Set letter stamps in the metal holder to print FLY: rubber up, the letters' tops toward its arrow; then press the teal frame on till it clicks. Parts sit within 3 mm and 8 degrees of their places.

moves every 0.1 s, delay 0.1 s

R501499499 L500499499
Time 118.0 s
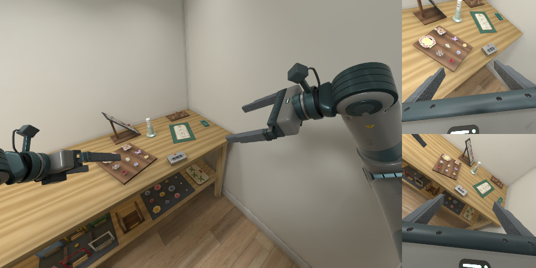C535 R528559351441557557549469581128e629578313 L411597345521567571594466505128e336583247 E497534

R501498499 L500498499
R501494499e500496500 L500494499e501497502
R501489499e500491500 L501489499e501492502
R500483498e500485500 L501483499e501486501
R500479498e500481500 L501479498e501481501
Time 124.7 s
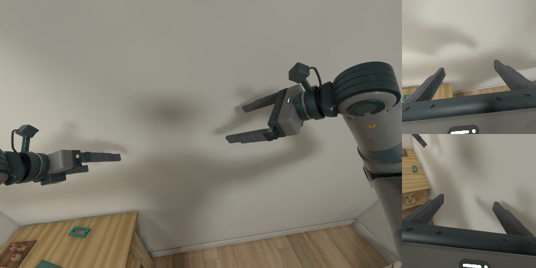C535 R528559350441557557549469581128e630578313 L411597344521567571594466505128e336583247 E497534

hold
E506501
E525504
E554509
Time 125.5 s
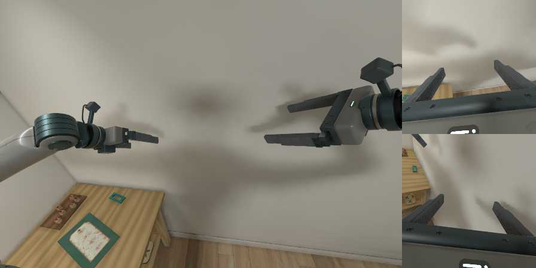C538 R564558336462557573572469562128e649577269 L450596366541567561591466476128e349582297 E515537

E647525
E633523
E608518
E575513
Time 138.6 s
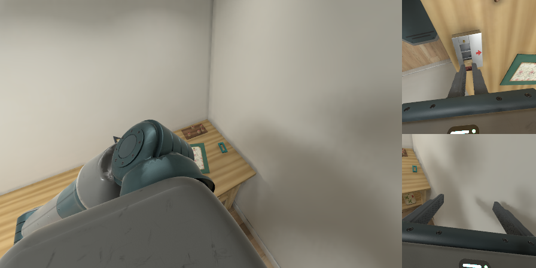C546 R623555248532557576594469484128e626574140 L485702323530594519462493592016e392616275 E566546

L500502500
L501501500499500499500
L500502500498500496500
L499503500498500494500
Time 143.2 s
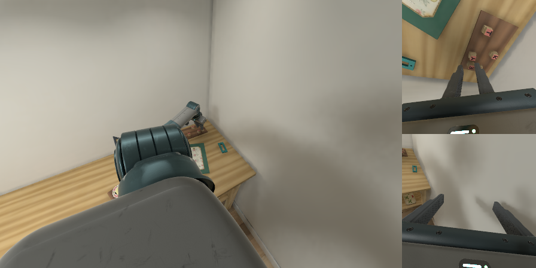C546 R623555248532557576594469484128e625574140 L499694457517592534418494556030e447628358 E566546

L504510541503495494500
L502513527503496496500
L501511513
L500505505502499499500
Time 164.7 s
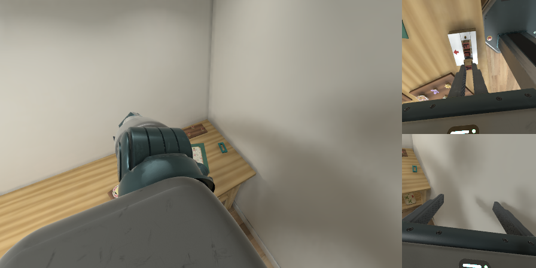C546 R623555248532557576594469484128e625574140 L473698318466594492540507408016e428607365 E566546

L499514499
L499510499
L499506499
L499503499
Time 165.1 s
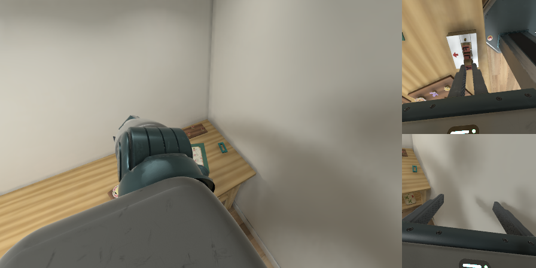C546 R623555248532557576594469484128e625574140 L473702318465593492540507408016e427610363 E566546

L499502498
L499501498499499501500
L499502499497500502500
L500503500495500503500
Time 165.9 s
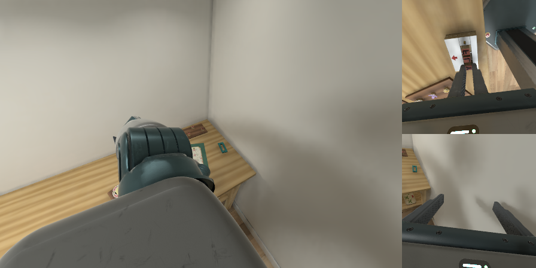C546 R623555248532557576594469484128e625574140 L473704318461591486540503408016e429611363 E566546

hold
L500501500
L500500500500500500500
hold
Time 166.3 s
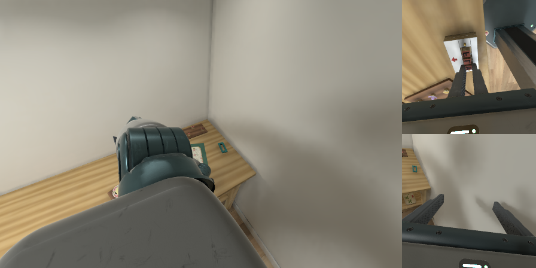C546 R623555248532557576594469484128e625574140 L473705318460590483540501408016e430611364 E566546

hold
L499500499500500500540
L499500499500500500540
L499500499500500500527
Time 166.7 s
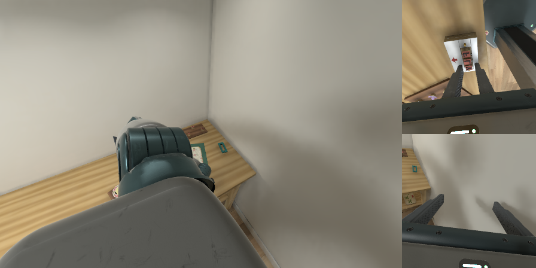C546 R623555248532557576594469484128e625574140 L473706318460590483540501408046e430612364 E566546

hold
L499498499
L499491499
L500483501502499499500
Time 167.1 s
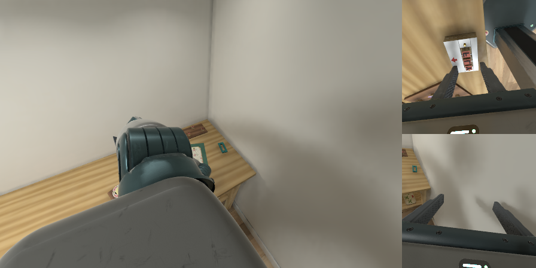C546 R623555248532557576594469484128e625574140 L473705318460590483540501408057e430612364 E566546

L505476508509496495500
L510473517517493491500
L519476530523489486500e490483504
L526482540526487483500e488487501
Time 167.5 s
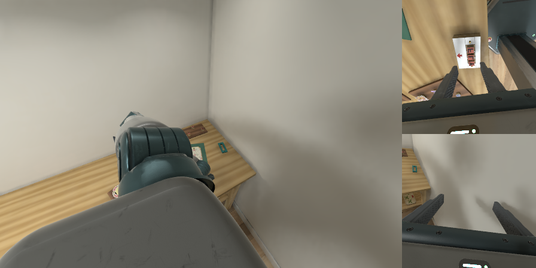C546 R623555248532557576594469484128e625574140 L475697322467594493545509411057e429607366 E566546

L532489550526484480500
L536494556525482478500
L538497560521481477500
L539498561517480477500e492488501
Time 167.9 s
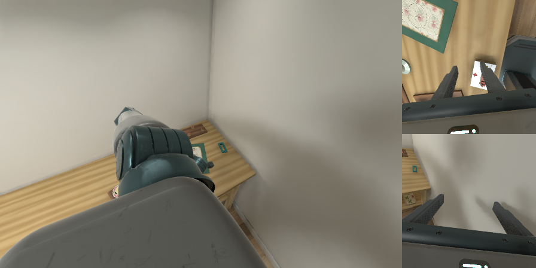C546 R623555248532557576594469484128e625574140 L487694339489598518565520427057e425601367 E566546

L539499561512480479500e495490502
L538499561508480482500e499495502
L538499560504481485500e505499504
L537499559501481488500e510505504
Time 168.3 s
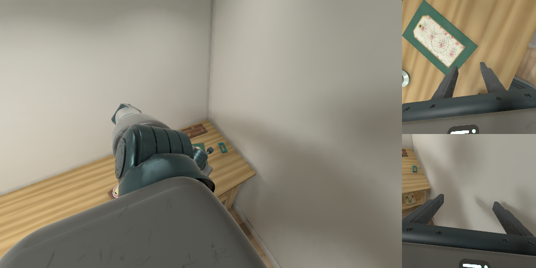C546 R623555248532557576594469484128e625574140 L501694360506595530585511448057e423598368 E566546

L537499558499480491500
L537499557498480493500
L536498556497480496500
L535498555497480498500
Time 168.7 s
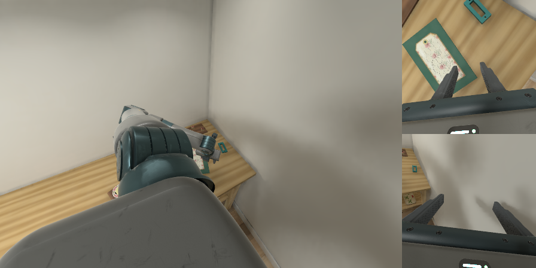C546 R623555248532557576594469484128e625574140 L514694381509595531595501470057e428600370 E566546

L536498555498479499500e541531502
L536500555499479500500e547535499
L536503554501479501500e554536498
L534506553503479501500e559534497
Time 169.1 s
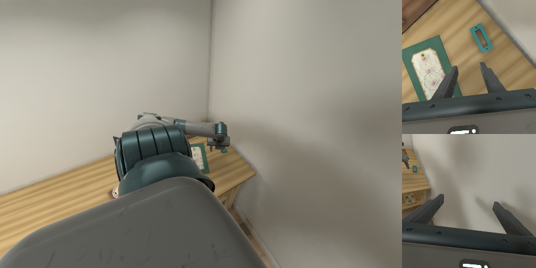C546 R623555248532557576594469484128e625574140 L527694401501596529600500495057e441610371 E566546

L531514548505480501500
L526521540507482501500
L517525527507486501500
L509524514507490500500
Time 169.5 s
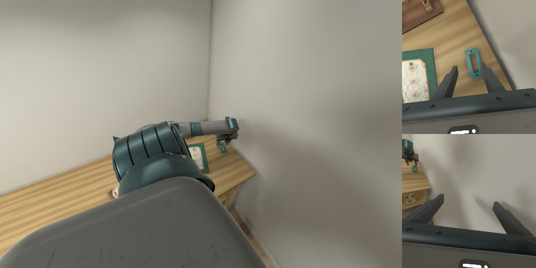C546 R623555248532557576594469484128e625574140 L538700417493594532598501519057e461621369 E566546

L502516505505494500500
hold
L499501500
hold
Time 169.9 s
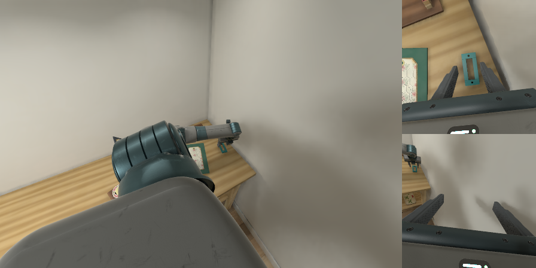C546 R622555248532557576594469484128e625574140 L539705420490593536597500526057e468626366 E566546

hold
L500504500
L501509500
L501513499
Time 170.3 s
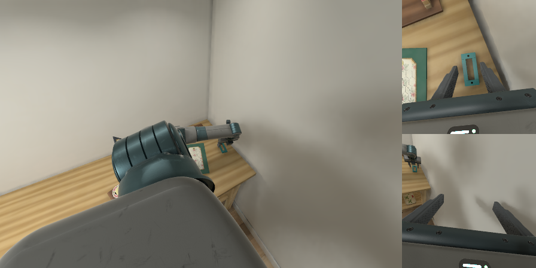C546 R623555248532557576594469484128e625574140 L539706420490593537597500526057e468626366 E566546

L500513499
L500511499
L499508500
L500504499
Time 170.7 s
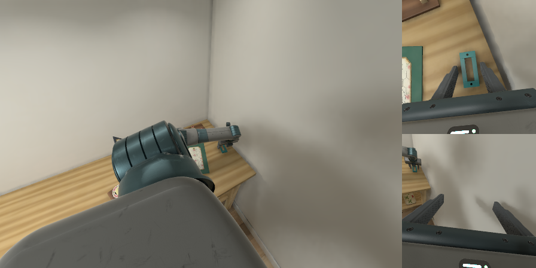C546 R622555248532557576594469484128e625574140 L540711420490593537597500526057e469628365 E566546

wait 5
L499498499
hold
hold
hold
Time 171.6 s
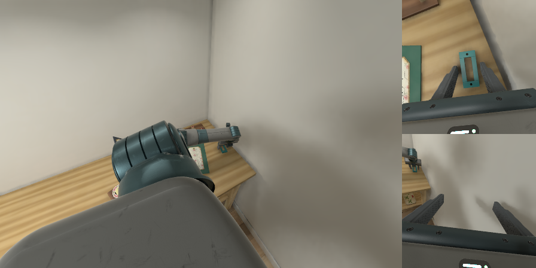C546 R622555248532557576594469484128e625574140 L540712420490593537597500526057e470628364 E566546

L500499499500500500460
L500499499500500500460
L500499499500500500460
L499499499500500500490
L499497499500500500490
L499491499500500499490
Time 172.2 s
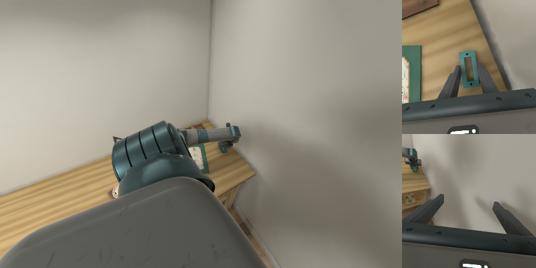C546 R622555248532557576594469484128e625574140 L540712420490593537597500526041e470628364 E566546

L499482499500498498500
L496471494499493495500
L491464487498488492500
L483464473497483489500e466496497
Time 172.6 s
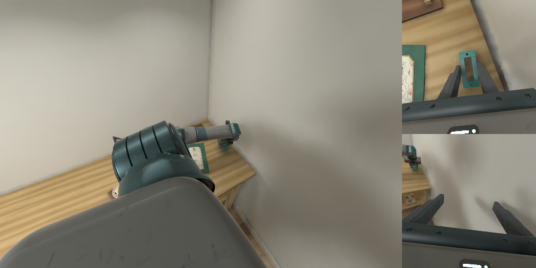C546 R622555248532557576594469484128e625574140 L539705419492593536595497530041e467626365 E566546

L476469461496479487500e456500489
L470479451497477485500e449505479
L467487447497477485500e447509471
L466494445498477485500
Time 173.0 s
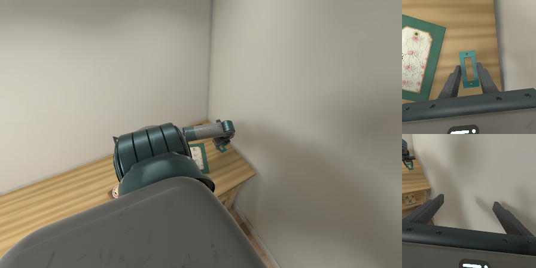C546 R622555248532557576594469484128e625574140 L531696406500595531583483553041e452625363 E566546

L466498444499477486500
L467499444499476487500
L467500444499476488500
L466500445499476489500e464519440
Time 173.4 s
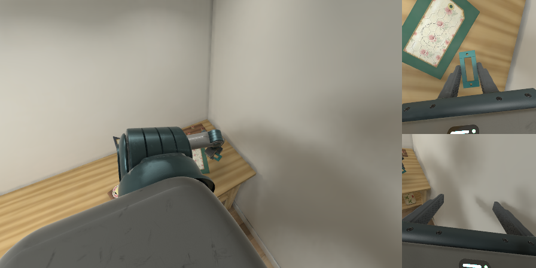C546 R623555248532557576594469484128e625574140 L520694387508595531561471573041e434630349 E566546

L465500444499476491500e468518436
L465500444498475494500e476518436
L465500443497474497500e483516438
L465500443496473500500e491517440
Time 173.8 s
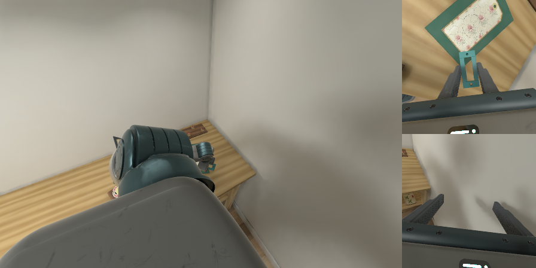C546 R623555248532557576594469484128e625574140 L508694368509595531534468588041e421636327 E566546

L465500442495473504500e498517443
L464500441493472508500e508519448
L465500443492472511500
L474500456494478510500
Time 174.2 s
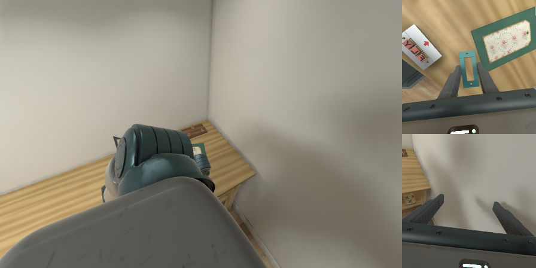C546 R623555248532557576594469484128e625574140 L496695348495596526504474597041e419641307 E566546

L484500473496486508500
L491500485497493505500
L492501490497495504500e506504499
L492501490498495504500e503502502
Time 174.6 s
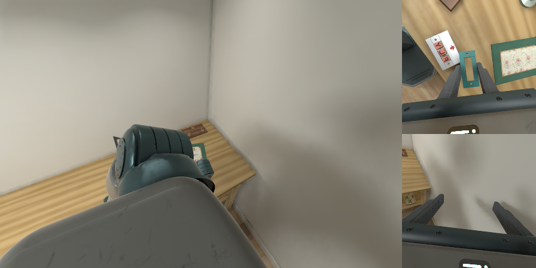C546 R623555248532557576594469484128e625574140 L490695338482597519489479597041e423645298 E566546

L497500491498495503500e498496524
L501500491499496501500e490482558
L496500491498495503500e485467589
L489501489497494504500e489466582
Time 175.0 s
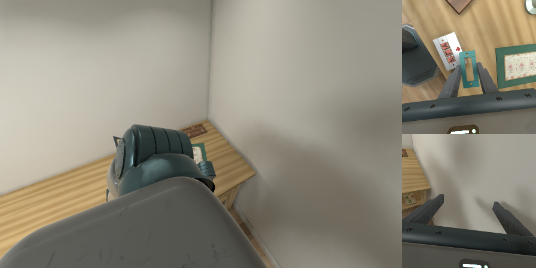C546 R623555248532557576594469484128e625574141 L489695335478596517484479597041e422644305 E566546

L486500489496494505500e496477553
L488500487496494504500e502488529
L488501479495490507500e511487542
L483503471495486512500e521483556
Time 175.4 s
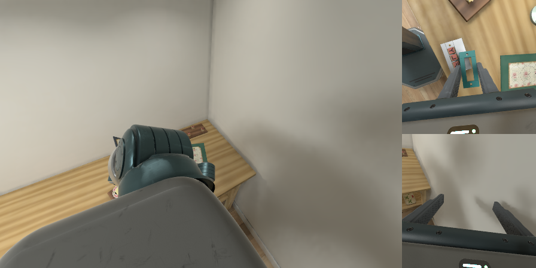C546 R623555248532557576594469484128e625574140 L485695330472595512478482596041e419635326 E566546

L481506472494484514500e524485551
L483509478494486513500e521493531
L489508485495490509500e513499514
hold
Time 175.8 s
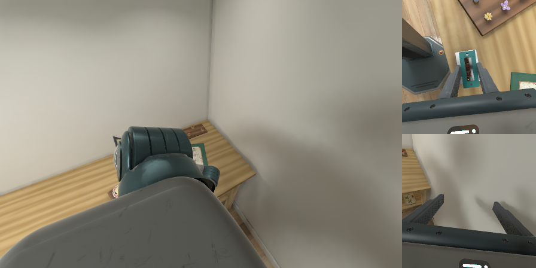C546 R623555248532557576594469484128e625574140 L479698321457590500465483592041e426630342 E566546

hold
hold
hold
hold
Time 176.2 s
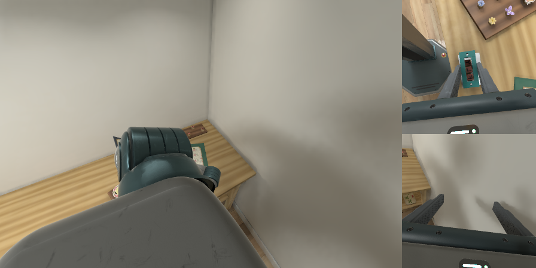C546 R623555248532557576594469484128e625574140 L479699320454589498463483591041e428631343 E566546

hold
L499500500
L499501500
hold
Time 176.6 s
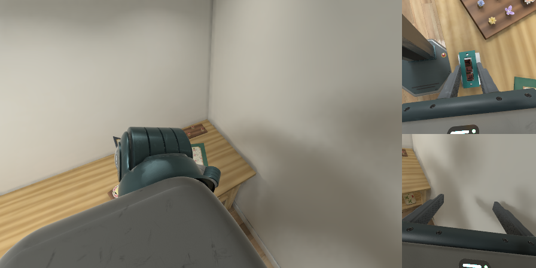C546 R623555248532557576594469484128e625574140 L479699320454589498463483591041e428631343 E566546

hold
hold
L500503500e502499504
L500506500e504498507
L500508500e505497509
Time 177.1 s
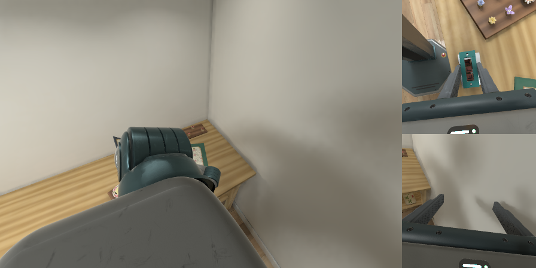C546 R623555248532557576594469484128e625574140 L479699320454589498463483591041e428630343 E566546

L500507500e504496510
L499505500e504495510
L499504499e504495510
L498502499e504494510
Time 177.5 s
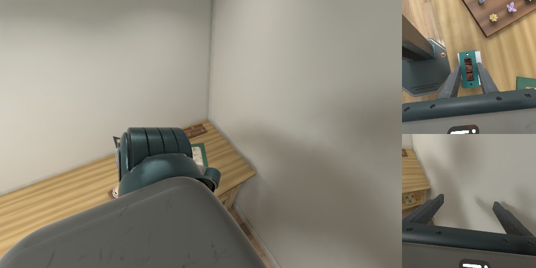C546 R623555248532557576594469484128e625574140 L479702320454589498463483591041e430629346 E566546

L498501499500499499500e503493511
L498500499501499498500e501492511
L499500499501500497500e500491511
L499500500501500496500e500490511
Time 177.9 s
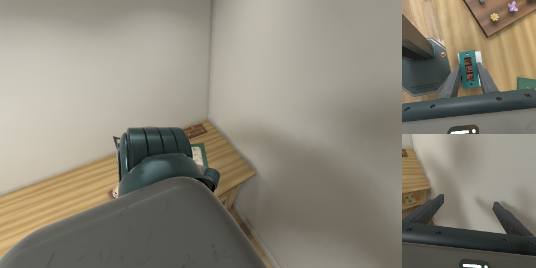C546 R623555248532557576594469484128e625574140 L479703320455589498462483591041e430627350 E566546

L499500500501500496500e500490510
L499500500e500493507
hold
L500500501
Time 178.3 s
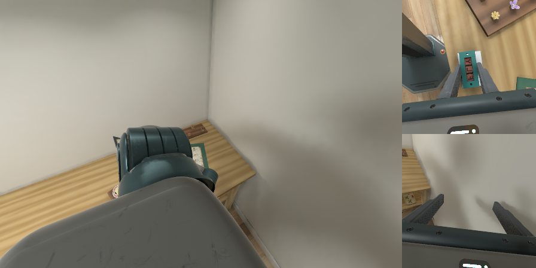C546 R623555248532557576594469484128e625574140 L478703320459591499462483591041e430623353 E566546

hold
L499501500
L499502499
L499502499496500498500
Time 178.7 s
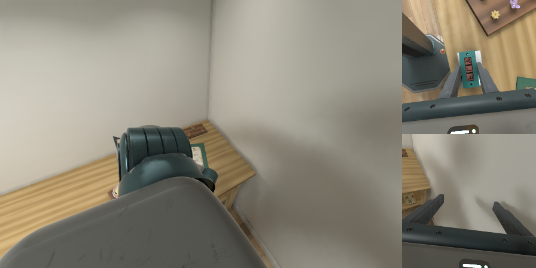C546 R623555248532557576594469484128e625574140 L479703321459591499462484591041e430623354 E566546

L499501500492500496500
L499501500488500495500
L499501500488500495500
L500500500492500496500
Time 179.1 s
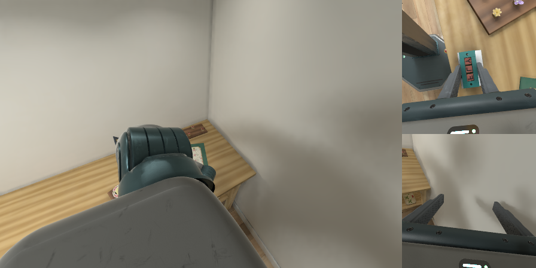C546 R623555248532557576594469484128e625574140 L478704321462592492461492592041e428619356 E566546

hold
hold
hold
L499501499
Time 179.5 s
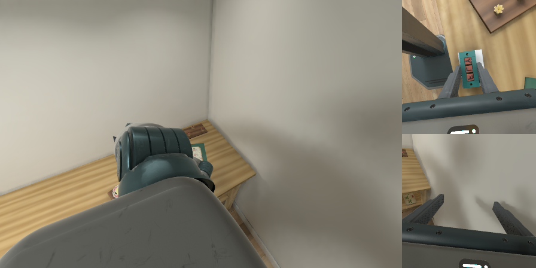C546 R623555248532557576594469484128e625574140 L479704321465593485461500592041e426615358 E566546

L499503499
L499504499
L499504499
L499503499
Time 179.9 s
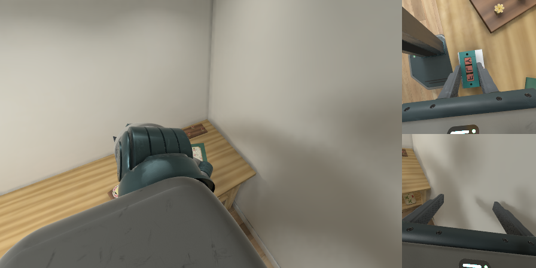C546 R623555248532557576594469484128e625574140 L479705320465593486461500592041e426616358 E566546

L499503499
L499504500
L499504500500500500500
hold
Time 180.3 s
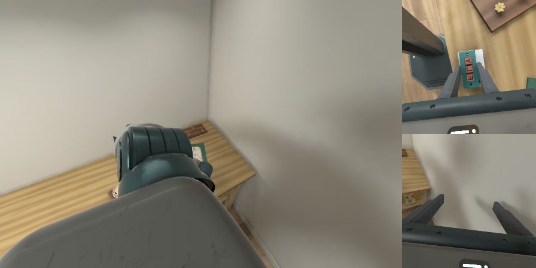C546 R623555248532557576594469484128e625574140 L479706320465593485461500592041e426616358 E566546

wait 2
L499501500
L499498499
L499496499
L499495499
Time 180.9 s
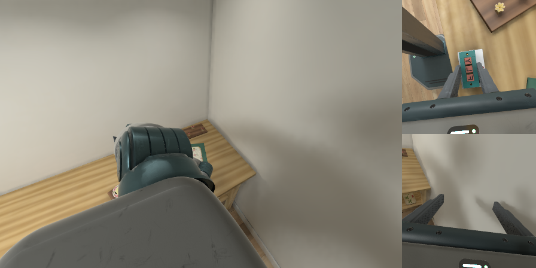C546 R623555248532557576594469484128e625574140 L479706320465593485461500592041e426616358 E566546

hold
hold
hold
hold
L500500500
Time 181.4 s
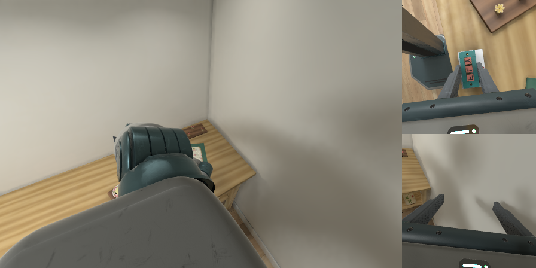C546 R623555248532557576594469484128e625574140 L478705320465593485461500592041e426616358 E566546

L500502500
hold
hold
hold
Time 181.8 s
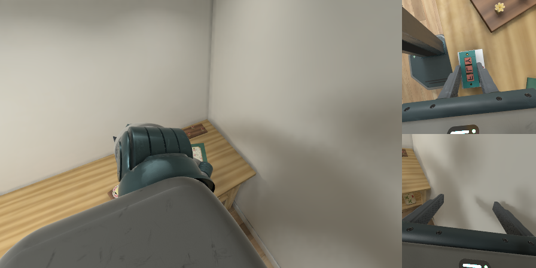C546 R623555248532557576594469484128e625574140 L479706320465593485461500592041e426616358 E566546

L499499499500500500517
hold
hold
hold
L499496500
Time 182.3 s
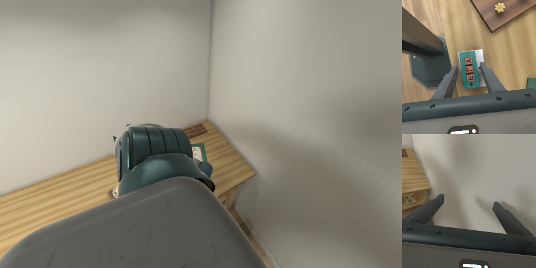C546 R623555248532557576594469484128e625574140 L478706320465592485461500592058e426616358 E566546

L500490500
L503482501502500499500
L510476504504500496500
L518470507506501495500
